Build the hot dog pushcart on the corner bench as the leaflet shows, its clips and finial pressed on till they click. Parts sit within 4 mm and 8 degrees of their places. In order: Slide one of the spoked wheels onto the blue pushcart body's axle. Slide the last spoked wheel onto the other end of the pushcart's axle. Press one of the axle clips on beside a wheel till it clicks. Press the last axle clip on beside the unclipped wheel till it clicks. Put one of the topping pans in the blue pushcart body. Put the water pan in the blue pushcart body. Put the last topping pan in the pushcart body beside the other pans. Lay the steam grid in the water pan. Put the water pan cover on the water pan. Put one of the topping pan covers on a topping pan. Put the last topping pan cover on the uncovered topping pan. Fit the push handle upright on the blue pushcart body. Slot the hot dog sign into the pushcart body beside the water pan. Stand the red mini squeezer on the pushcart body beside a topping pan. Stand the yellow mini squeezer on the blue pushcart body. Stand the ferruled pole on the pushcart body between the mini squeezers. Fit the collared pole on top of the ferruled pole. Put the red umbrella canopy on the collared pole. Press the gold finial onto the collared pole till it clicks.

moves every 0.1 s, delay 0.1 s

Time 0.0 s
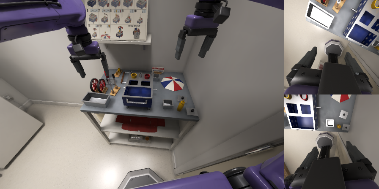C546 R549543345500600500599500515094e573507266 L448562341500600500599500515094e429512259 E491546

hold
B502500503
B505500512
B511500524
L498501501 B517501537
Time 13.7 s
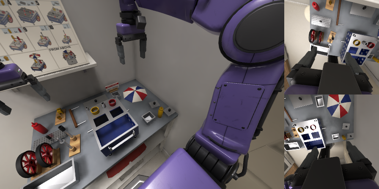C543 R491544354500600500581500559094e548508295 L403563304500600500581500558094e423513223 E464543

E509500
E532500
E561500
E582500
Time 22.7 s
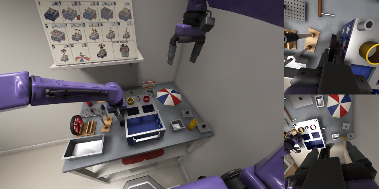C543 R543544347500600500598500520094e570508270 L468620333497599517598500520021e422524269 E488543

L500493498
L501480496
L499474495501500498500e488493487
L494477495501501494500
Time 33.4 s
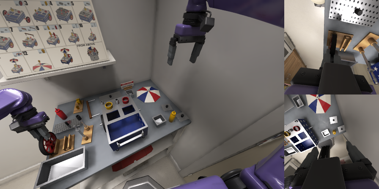C543 R543544347500600500598500520094e571508270 L383618298514594469591500541014e369562231 E488543

L513462506502500501500
L522456510503500502500
L531451513505500502500
L535448515506500503500
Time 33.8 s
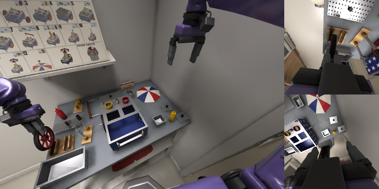C543 R543544347500600500598500520094e571508270 L387604299513595471591500541014e370557232 E488543

L537448515506500502500e514471512
L537448515506500502500e516470514
L536448515506499502500e519469514
L536447516506499503500e522466514
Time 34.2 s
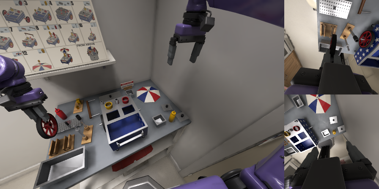C543 R542544347500600500598500520094e570508270 L399586305509597478591500541014e375546236 E488543

L538450516506500503500e526467515
L542452518506500503500e528468516
L546460519507500503500
L551468522508500503500
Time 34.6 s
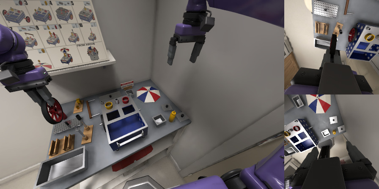C543 R542544347500600500598500520094e570508270 L413567311506599485591501542014e384534242 E488543

L555478523508500503500
L558487525508500503500e531485524
L560494525508500503500e531489526
L560499526508500503500e532492527
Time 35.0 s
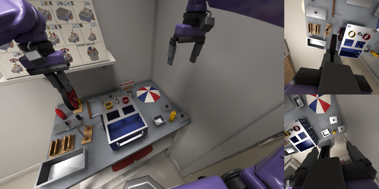C543 R542544347500600500598500520094e570508270 L432558319501600494591501542014e396525249 E488543

L560500526509500503500e536491525
L560501526509500503500e540493525
L561500526509500503500e543494524
L561500526508499503500e546497524
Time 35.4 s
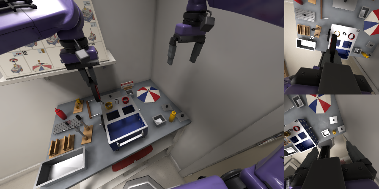C543 R542544347500600500598500520094e570508270 L454557328497600504591501542014e409522259 E488543

L561500526508499503500e550499522
L560501526509500503500e553502521
L560502526509500503500e555506519
L560503526509500504500e558510517
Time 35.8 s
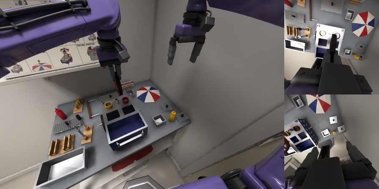C543 R542544347500600500598500520094e570508270 L476557337493599513590501543014e427521267 E488543

L556512525509500504500e554514516
L550526522509500503500
L538542518507500502500
L522554512505500501500
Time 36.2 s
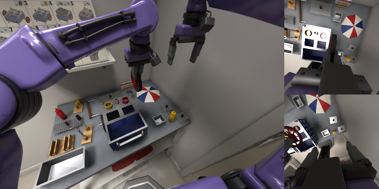C543 R542544347500600500598500520094e570508270 L497561346488597523590501543014e447526273 E488543

L509561506504500501500e496511510
L502564503e489510510
L499566501502500501500e490512511
L498566501502500501500e493512511
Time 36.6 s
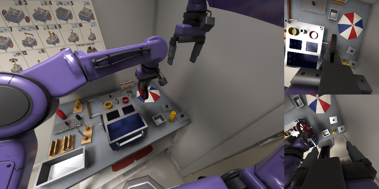C543 R542544347500600500598500520094e570508270 L503582349486595528590500543014e449530277 E488543

L499566500502501501500e496514511
L499563500502501501500e499515511
L499558499e502516510
L499551499501500500500e503516510
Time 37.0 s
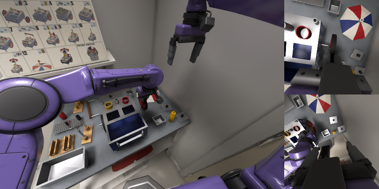C543 R542544347500600500598500520094e570508270 L503606349485594530590501543014e447535281 E488543

L499538500
L500520500
hold
L500501499
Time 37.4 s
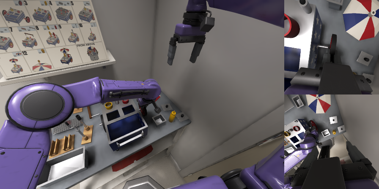C543 R542544347500600500598500520094e570508270 L503621349485594531590500543014e449540283 E488543

hold
hold
L499500500
L496499499
L494499499
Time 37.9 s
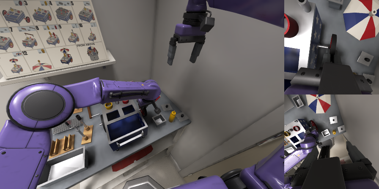C543 R542544347500600500598500520094e570508270 L503621349485594531590500543014e449540284 E488543

L493499498
L493500497
L494500497
L493499497
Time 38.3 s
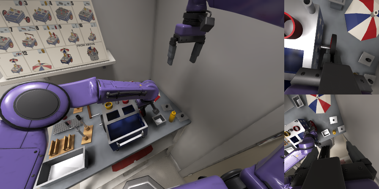C543 R542544347500600500598500520094e570508270 L500621348486594531590500543014e447539283 E488543

L493499497
L493499497
L494499497
L494499497
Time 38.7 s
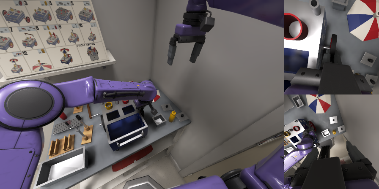C543 R542544347500600500598500520094e570508270 L498621347485594531590500543014e445537282 E488543

hold
hold
hold
L500500500500500500510
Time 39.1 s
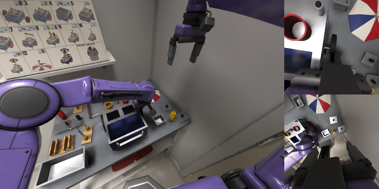C543 R542544347500600500598500520094e570508270 L497621347485594531590500543014e444537282 E488543

L500500500500500500506
L500500499
Le492508505
Le483518511
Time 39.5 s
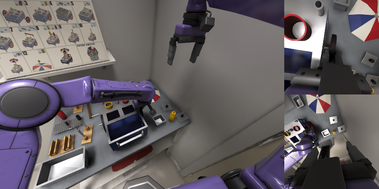C543 R542544347500600500598500520094e570508270 L497621346485594531590500543020e444537282 E488543

Le477528516
Le477533517
Le479537516
L500499500e482536513
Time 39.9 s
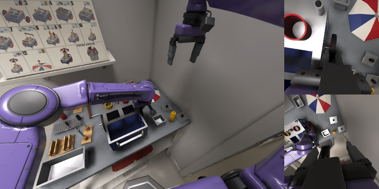C543 R542544347500600500598500520094e570508270 L497621346485594530590500543020e437545287 E488543

L501489497e488521507
L504477493e496501500
L508475494499498504500e512490497
L512481497497497508500e529493499
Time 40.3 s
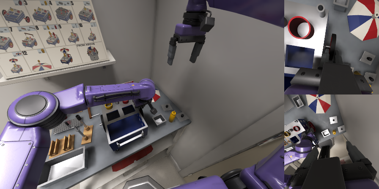C543 R542544347500600500598500520094e571508270 L498616345485594531590500543020e432553290 E488543

L516493504494495512500e548503502
L518502509493494514500e558512501
L514505508495495511500e547513500
L507502504498498506500
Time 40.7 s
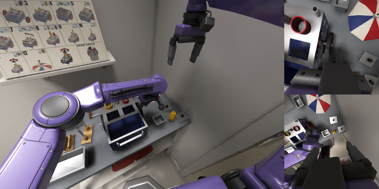C543 R542544347500600500598500520094e570508270 L503614347470593522586516548020e446553290 E488543

L501500501
L499500500500500500481
L499500500500500500500
hold
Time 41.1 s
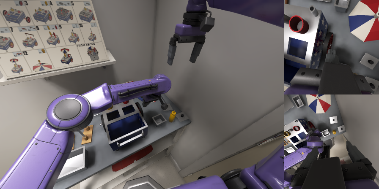C543 R543544347500600500598500520094e571508270 L504614347467592521585519549000e453555290 E488543

hold
L500501500
L497511503
L495524507
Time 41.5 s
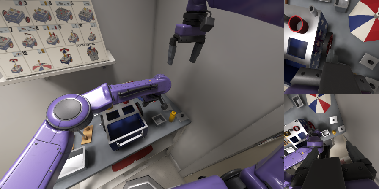C543 R542544347500600500598500520094e570508270 L504614347467592521585520549000e452555290 E488543

L494531509
L493530509e496517504
L491521504e492511504
L488511499e486504503
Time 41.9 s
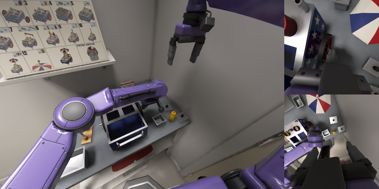C543 R542544347500600500598500520094e570508270 L502624350467592521585520549000e452560291 E488543

L487503495
L488501495
L490500495
L492500496
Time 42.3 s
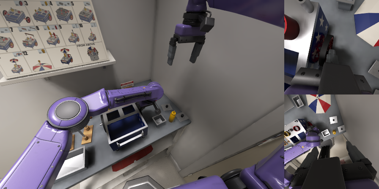C543 R542544347500600500598500520094e571508270 L497626349467592521585519549000e448560292 E488543

L494499497
hold
hold
hold
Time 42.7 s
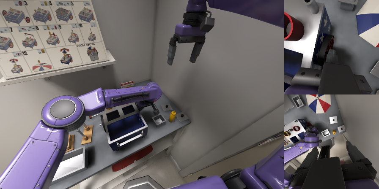C543 R542544347500600500598500520094e570508270 L496626348467592521585519549000e445559292 E488543

hold
L506485497
L512469495501501500500e508485495
L512454499506503498500e500479494
L504449507511506496500e485477493
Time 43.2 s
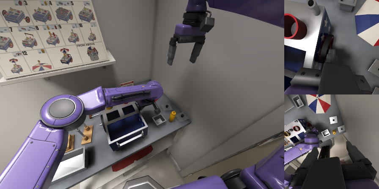C543 R542544347500600500598500520094e571508270 L498622347467592522585519548000e446556291 E488543

L489447517517509494500e464476492
L474449523521511493500e449478490
L458457522520509495500e440483487
L446467517516506498534e439490485
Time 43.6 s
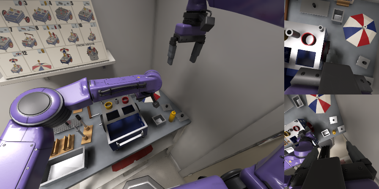C543 R542544347500600500598500520094e570508270 L495603352476588541591505542000e435548288 E488543

L438479512511503501500e442496483
L435490509508501502500e446502482
L434499508504499501500e450507482
L434506509500499500500e454513482
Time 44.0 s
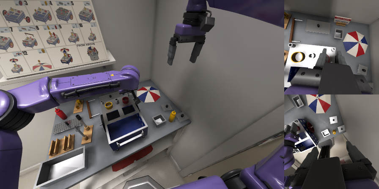C543 R542544347500600500598500520094e570508270 L475594358480580557593497537034e414546282 E488543

L435514510496499499500e458518483
L437521511495500498500e462522484
L437522509498501499500e463522481
L437522507502501501500e463522477
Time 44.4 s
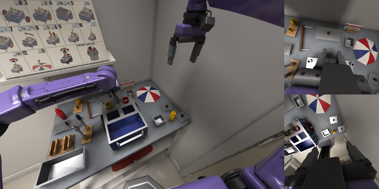C543 R542544347500600500598500520094e570508270 L451598361481581555593497537034e398551276 E488543

L437524506504500503500e468520477
L438527506503498503500e473520479
L440531506500496502500e480519484
L441533507497495500500e484520487
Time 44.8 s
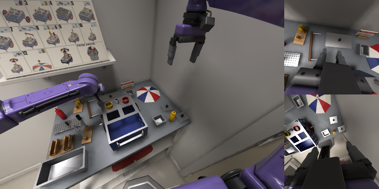C543 R542544347500600500598500520094e571508270 L429606364479579557593498537034e386559268 E488543

L441532508494497499500
L440530507492500498500
L440526507491505498500
L439522506491509497500e493515494
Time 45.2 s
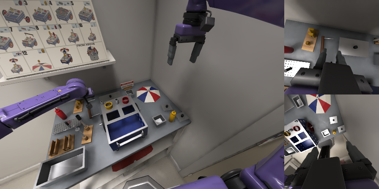C543 R542544347500600500598500520094e570508270 L407618367478583551592500540034e381565264 E488543

L438520506490512496500e496517498
L441517505489514496500
L460511503492510497500
L482505502
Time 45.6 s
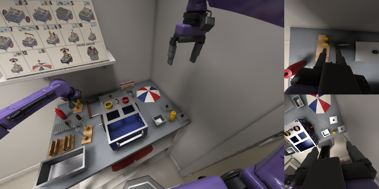C543 R542544347500600500598500520094e570508270 L385626369488590542596500528034e380571263 E488543

hold
hold
L500499499
L499500500
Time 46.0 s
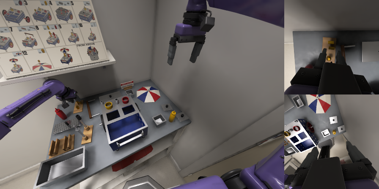C543 R542544347500600500598500520094e570508270 L380627370491591539597500524034e381572264 E488543

L499503500500493500500
L499506501500486501500
L500512502500484501500
L500517504500488500500
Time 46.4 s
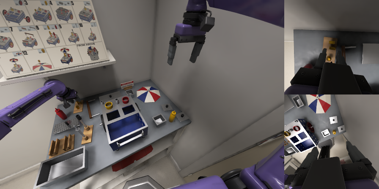C543 R542544347500600500598500520094e571508270 L380628370488591539595500531034e381571265 E488543

L499519504
L499517503
L500511502
hold
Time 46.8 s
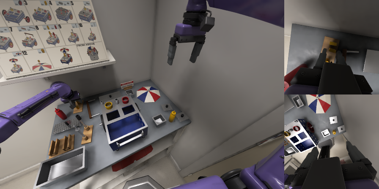C543 R542544347500600500598500520094e570508270 L380634371484591537591500541034e383572267 E488543

hold
hold
L500500500500500501466
hold
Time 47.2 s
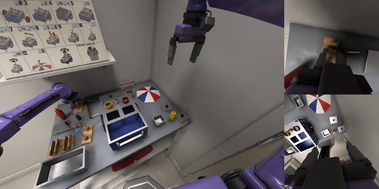C543 R542544347500600500598500520094e570508270 L380636371484591537591500541034e383573268 E488543

hold
hold
hold
hold
L507484495503506503500e491497489
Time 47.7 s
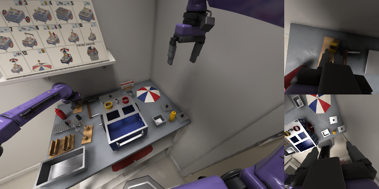C543 R542544347500600500598500520094e570508270 L380636371483591537591501541021e384573268 E488543

L516468489506512506500e483492477
L525458481508520510500
L531460474508526511500
L535466467506531509500
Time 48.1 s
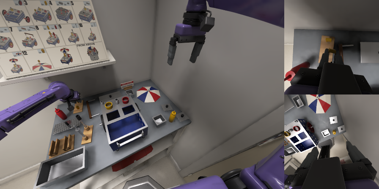C543 R542544347500600500598500520094e570508270 L386625367482587547597506525021e379571261 E488543

L537472462502533506500
L539475459497534503500
L542476458493534502500
L545478460490534502500e495498485
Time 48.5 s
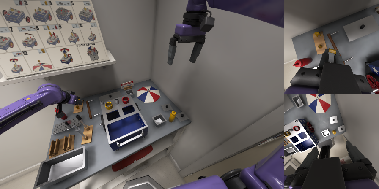C543 R542544347500600500598500520094e571508270 L399615353496585553598514486021e372568247 E488543

L547480462489535503500
L549484463490535502500
L550488463492535501500
L550493460494535497500
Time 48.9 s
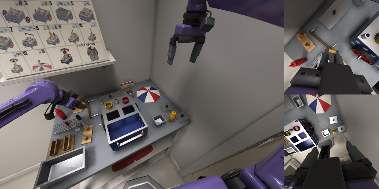C543 R542544347500600500598500520094e570508270 L416608339513590541583513445021e370567243 E488543

L549499459494535494500
L544510460493533493500
L537521466493529494500
L527531478495519496500e501511506
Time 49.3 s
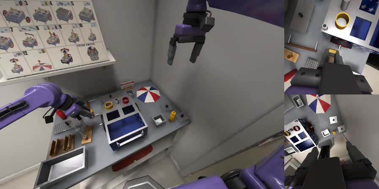C543 R542544347500600500598500520094e570508270 L432609326532591525554504416021e370567241 E488543

L518534491497510498500e500512506
L510525498e501509506
hold
hold
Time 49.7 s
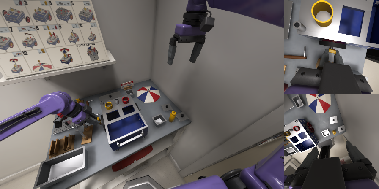C543 R542544347500600500598500520094e570508270 L438619322537591517543500409021e370570243 E488543

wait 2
L500500500
L502502501
L503503501
L503505501
